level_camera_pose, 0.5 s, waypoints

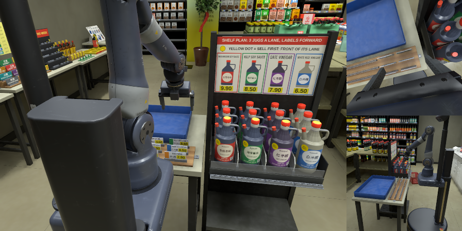R 10 386 880, 7 93 35, 99 -1 -16, 110. Base. Camera 642, -1 44 90, 100 2 0
R502596470507593535599499484110 B500500500

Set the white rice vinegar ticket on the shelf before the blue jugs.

R501596471507593536599499483110
